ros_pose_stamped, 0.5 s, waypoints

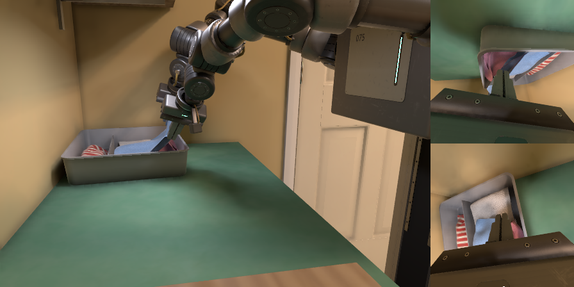R 607 -415 130, 28 -50 -82, -96 -9 -27, 2. L 596 -188 119, 31 -60 -74, 95 12 30, 2. Base. Camera 617 674 301, -16 -96 -24, -99 16 0
right_pose: {position: {x: 0.6072, y: -0.4146, z: 0.1304}, orientation: {x: 0.679, y: -0.670, z: 0.288, w: 0.083}}
right_gripper: {position: 0.0018}
left_pose: {position: {x: 0.5957, y: -0.1876, z: 0.1192}, orientation: {x: 0.654, y: 0.665, z: -0.114, w: 0.342}}
left_gripper: {position: 0.0019}
base: {forward: 0.0000, left: 0.0000, turn_left: 0.000}

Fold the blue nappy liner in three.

right_pose: {position: {x: 0.5923, y: -0.4151, z: 0.1194}, orientation: {x: 0.683, y: -0.673, z: 0.266, w: 0.099}}
right_gripper: {position: 0.0005}
left_pose: {position: {x: 0.5810, y: -0.1873, z: 0.1090}, orientation: {x: 0.655, y: 0.669, z: -0.132, w: 0.324}}
left_gripper: {position: 0.0000}
